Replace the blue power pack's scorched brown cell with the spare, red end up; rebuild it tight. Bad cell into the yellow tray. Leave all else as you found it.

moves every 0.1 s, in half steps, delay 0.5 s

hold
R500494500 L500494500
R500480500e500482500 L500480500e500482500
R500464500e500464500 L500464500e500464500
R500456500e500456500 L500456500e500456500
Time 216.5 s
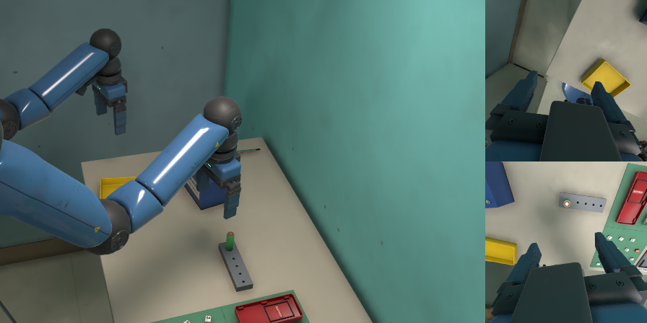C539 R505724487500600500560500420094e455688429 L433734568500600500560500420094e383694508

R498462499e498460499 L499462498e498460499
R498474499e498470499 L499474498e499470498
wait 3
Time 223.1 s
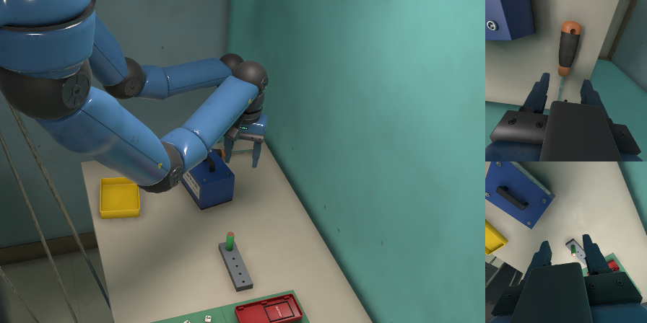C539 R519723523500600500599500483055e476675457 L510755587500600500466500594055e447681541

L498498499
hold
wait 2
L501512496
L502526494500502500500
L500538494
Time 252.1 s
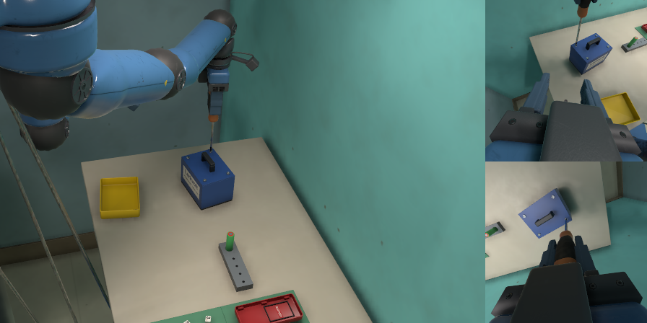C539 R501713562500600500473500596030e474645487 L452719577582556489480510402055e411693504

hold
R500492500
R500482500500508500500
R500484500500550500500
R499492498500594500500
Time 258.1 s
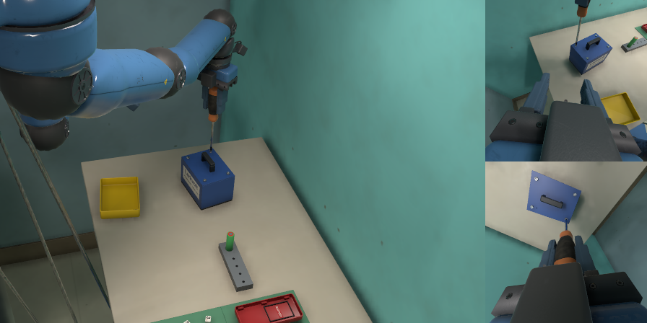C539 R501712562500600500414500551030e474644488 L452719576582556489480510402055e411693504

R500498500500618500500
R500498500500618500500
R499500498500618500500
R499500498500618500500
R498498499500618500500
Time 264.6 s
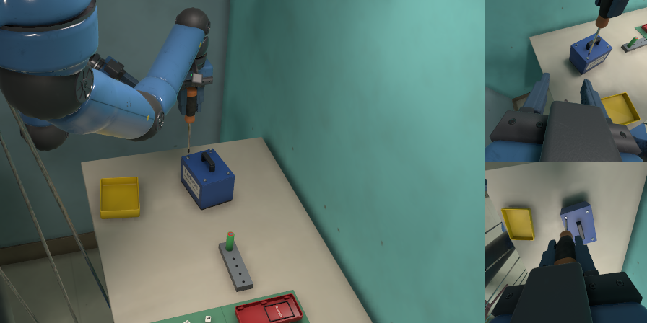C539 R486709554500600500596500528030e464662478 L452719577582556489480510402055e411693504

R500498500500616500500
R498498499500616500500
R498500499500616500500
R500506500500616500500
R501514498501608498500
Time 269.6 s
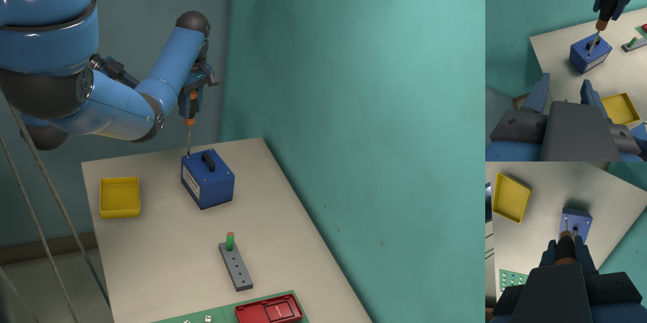C539 R486711554500600500573500568030e464663477 L452719577582556489480510402055e411693504

R500498500500618500500
R500500500500618500500
R500500500500618500500
R500502500500618500500
R500502500500618500500
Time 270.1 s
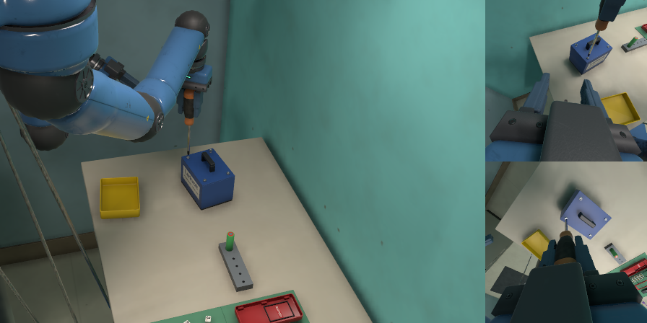C539 R485711554500600500593500464030e464663477 L452719577582556489480510402055e411693504

R500504500500618500500
R500504500500610500500
R501508498500570500500
R501512498500518500500
R500508500500454500500
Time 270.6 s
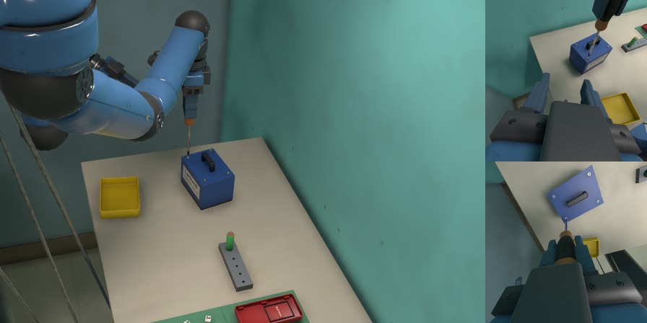C539 R485711554500600500509500400030e464662478 L452719577582556489480510402055e411693504

R500502500500404500500
R498502499500386500500
R498502499500382500500
R498502499500380500500
R500502500500380500500
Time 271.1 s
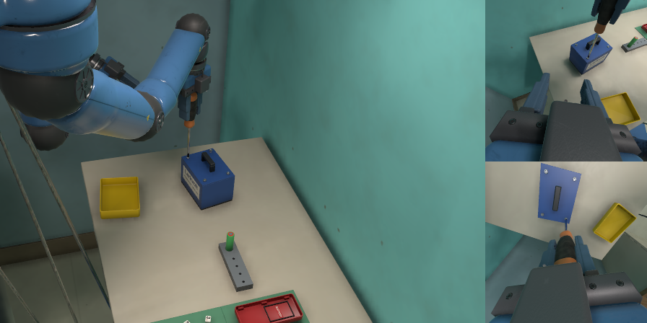C539 R486713554500600500439500421030e464662477 L452719577582556489480510402055e411693504

R501502498499382502500
R501502498499382502500
R501502498500380500500
R499502498500382500500
R500502500500382500500
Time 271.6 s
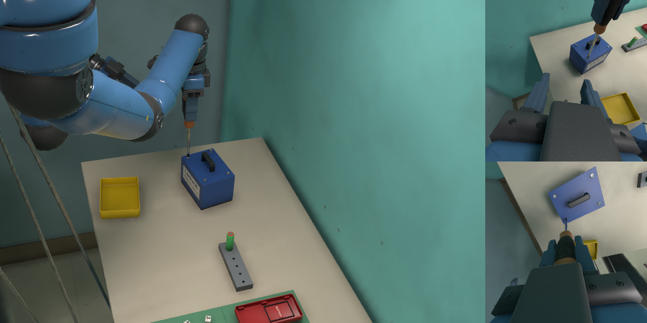C539 R485713554500600500535500406030e464663477 L452719577582556489480510402055e411693504

R500502500500380500500
R500502500500380500500
R501502498500382500500
R500502500500382500500
R500502500500382500500
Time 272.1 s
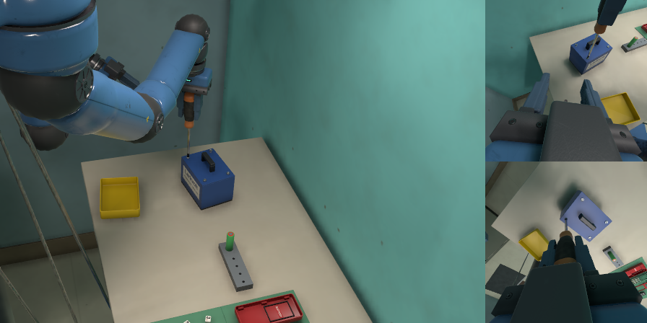C539 R485713554500600500600500491030e464663477 L452719577582556489480510402055e411693504

R502502501500382500500
R502502501500380500500
R502502501500380500500
R500502500500382500500
R500502500500382500500
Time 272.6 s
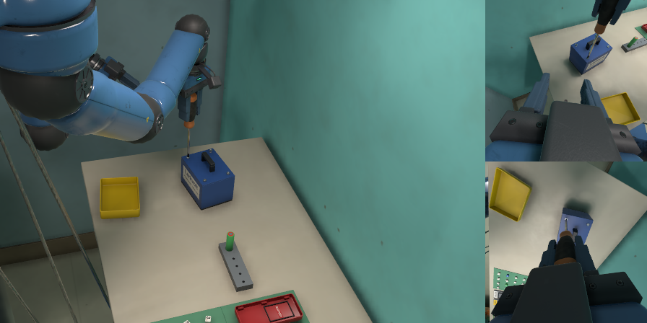C539 R485713554500600500552500586030e464663477 L452719577582556489480510402055e411693504

R500502500500390500500
R500502500500432500500
R500502500500476500500
hold
hold
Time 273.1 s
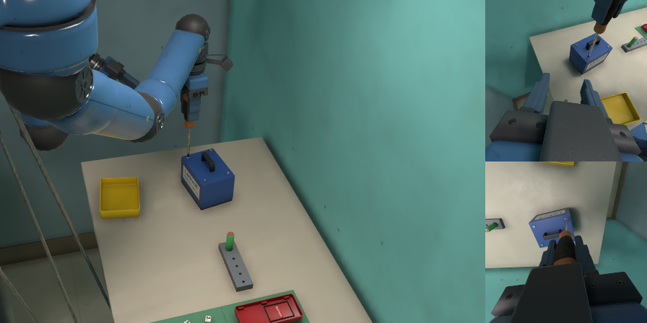C539 R486713554500600500445500584030e464663477 L452719577582556489480510402055e411693504

R500492500
R500482500500508500500
R500484500500550500500
R501492498500594500500
R501498498500614500500
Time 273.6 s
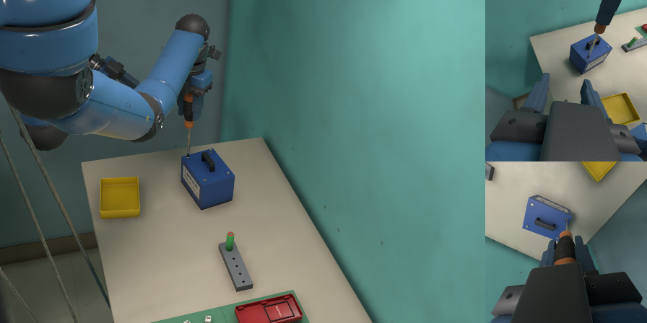C539 R486713554500600500411500545030e464663477 L452719576582556489480510402055e411693504

R498500499500618500500
R498500499500618500500
R500498500500618500500
R500498500500618500500
R498498499500618500500
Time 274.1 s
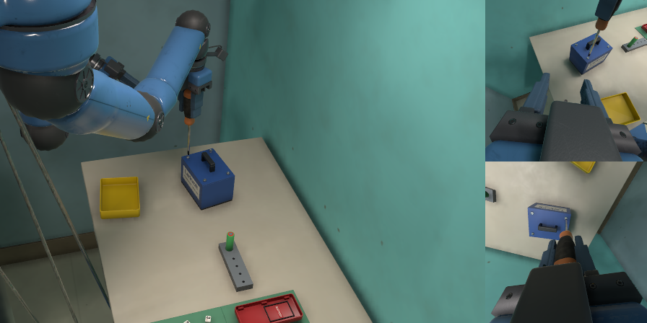C539 R486711554500600500432500574030e464662477 L452719577582556489480510402055e411693504

R498500499500618500500
R498500499500618500500
R500498500500618500500
R500498500500618500500
R500498500500618500500
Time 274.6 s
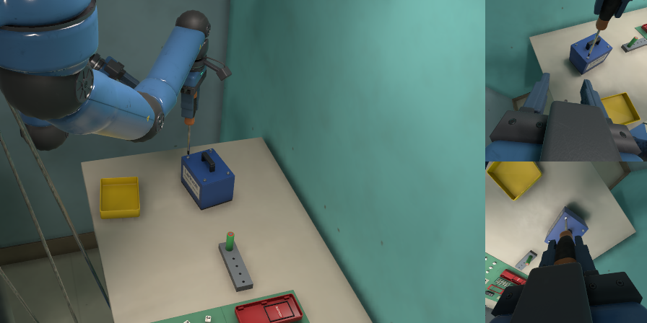C539 R486711554500600500537500593030e464663477 L452719577582556489480510402055e411693504

R500500500500620500500
R499500502500620500500
R499498502500618500500
R500498500500618500500
R500500500500618500500
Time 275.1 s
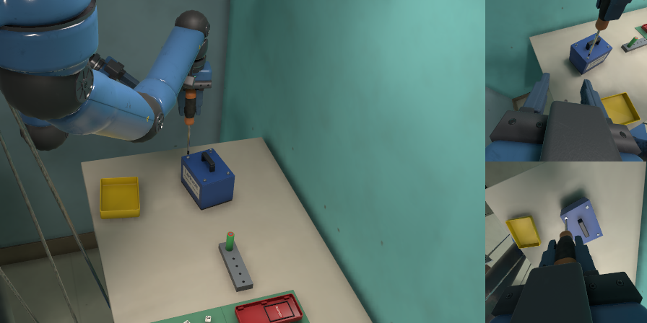C539 R485711554500600500598500519030e464663477 L452719577582556489480510402055e411693504

R500502500500618500500
R500502500500618500500
R501504498500618500500
R501504498500610500500
R501510498500568500500
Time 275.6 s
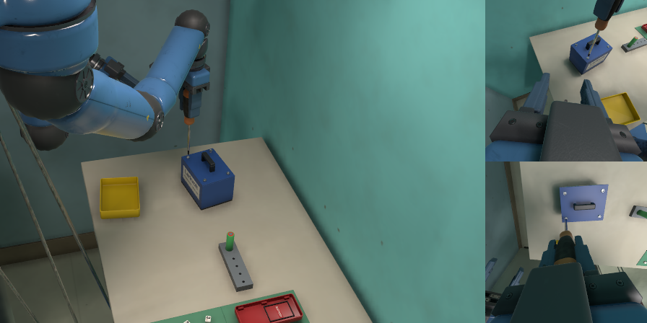C539 R485710554500600500560500420030e464662478 L452719577582556489480510402055e411693504

R500512500500516500500
R500508500500454500500
R498502499500406500500
R498502499500386500500
R498502499500380500500
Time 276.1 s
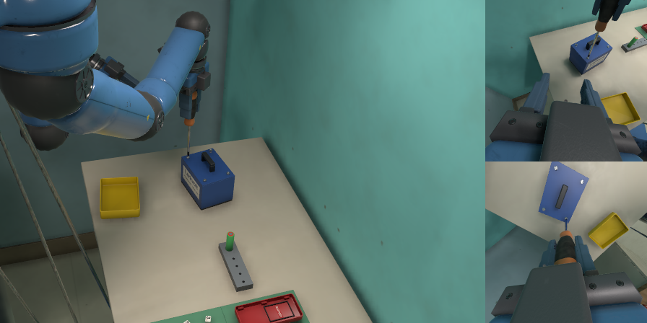C539 R485712554500600500446500416030e464662478 L452719577582556489480510402055e411693504

R500502500500380500500
R500502500499380502500
R500502500499380502500
R499502498500380500500
R499502498500380500500
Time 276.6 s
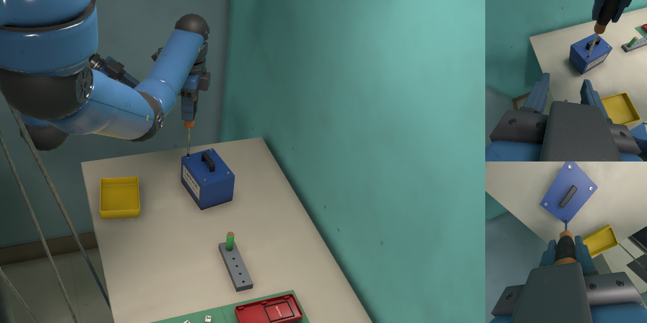C539 R485713554500600500491500400030e464662477 L452719576582556489480510402055e411693504

R501502498500380500500
R500502500500380500500
R500502500500380500500
R500502500500380500500
R500502500500380500500
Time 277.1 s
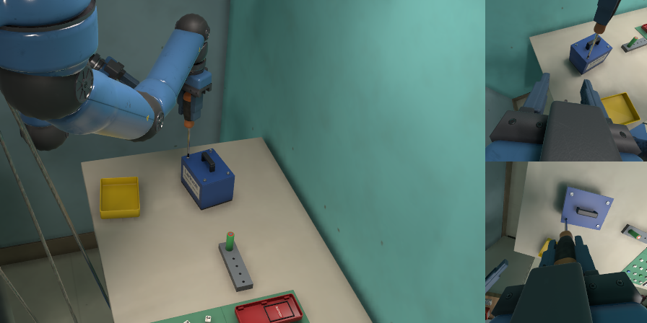C539 R485713554500600500586500448030e464663477 L452719577582556489480510402055e411693504

R500502500500380500500
R501502498500380500500
R500502500500380500500
R502502501500380500500
R502502501500380500500
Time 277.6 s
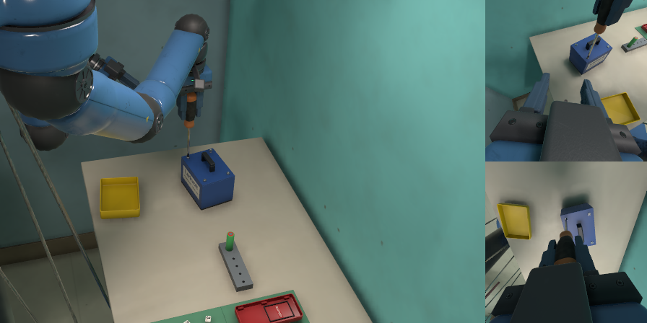C539 R485713554500600500584500555030e464663477 L452719576582556489480510402055e411693504

R502502501500380500500
R500502500500380500500
R500502500500388500500
R500502500500430500500
hold
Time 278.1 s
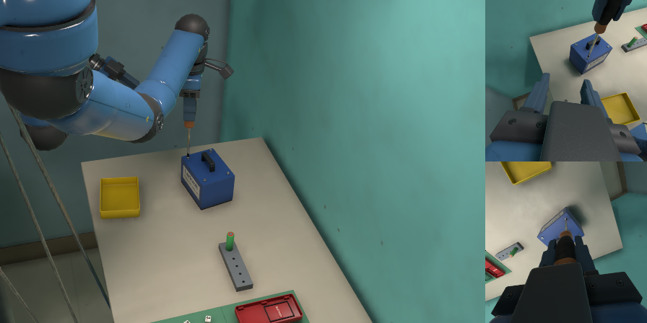C539 R485713554500600500488500599030e464663477 L452719576582556489480510402055e411693504

R500502500500496500500
R500502500500498500500
hold
hold
R500492500
